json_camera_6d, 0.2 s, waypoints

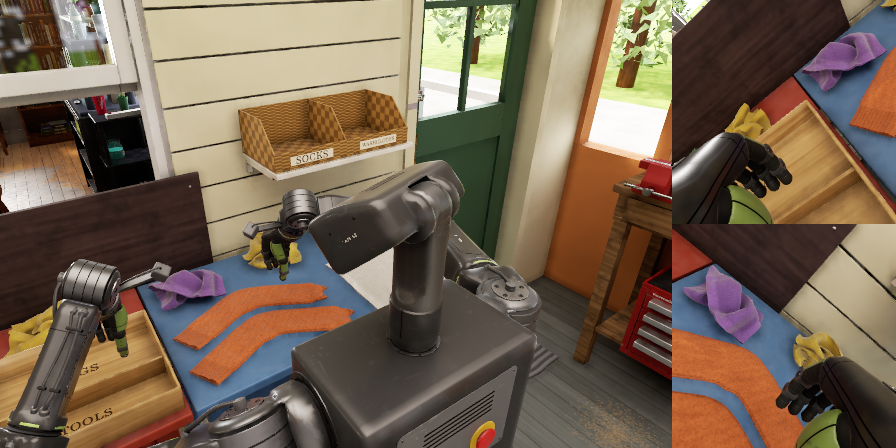R -137 107 1070, 2 89 46, -55 -38 75, 42, tips 16 20 124, 21 76 125, 4 78 125, -12 78 122, -27 80 109. L -402 219 854, 2 89 46, 54 38 -75, 42, tips 15 -20 124, 21 -76 125, 4 -78 125, -12 -78 122, -27 -80 109. Base. Camera 1536, -2 -89 -46
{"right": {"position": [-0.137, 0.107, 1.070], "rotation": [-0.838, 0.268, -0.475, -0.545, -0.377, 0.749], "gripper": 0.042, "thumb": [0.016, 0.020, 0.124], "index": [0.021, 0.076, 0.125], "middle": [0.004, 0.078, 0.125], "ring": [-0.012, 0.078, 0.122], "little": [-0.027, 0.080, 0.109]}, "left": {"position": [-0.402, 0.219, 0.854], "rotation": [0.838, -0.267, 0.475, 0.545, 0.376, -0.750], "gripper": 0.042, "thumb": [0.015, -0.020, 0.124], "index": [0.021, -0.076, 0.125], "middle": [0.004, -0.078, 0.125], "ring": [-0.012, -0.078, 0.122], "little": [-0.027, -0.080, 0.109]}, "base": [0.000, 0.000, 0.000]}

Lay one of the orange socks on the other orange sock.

{"right": {"position": [-0.131, 0.105, 1.085], "rotation": [-0.838, 0.267, -0.475, -0.545, -0.379, 0.748], "gripper": 0.045, "thumb": [0.015, 0.016, 0.124], "index": [0.021, 0.077, 0.125], "middle": [0.004, 0.077, 0.125], "ring": [-0.012, 0.078, 0.122], "little": [-0.027, 0.080, 0.109]}, "left": {"position": [-0.392, 0.214, 0.885], "rotation": [0.838, -0.267, 0.475, 0.545, 0.379, -0.748], "gripper": 0.046, "thumb": [0.015, -0.016, 0.124], "index": [0.021, -0.077, 0.125], "middle": [0.004, -0.077, 0.125], "ring": [-0.012, -0.078, 0.122], "little": [-0.028, -0.080, 0.109]}, "base": [0.000, 0.000, 0.000]}
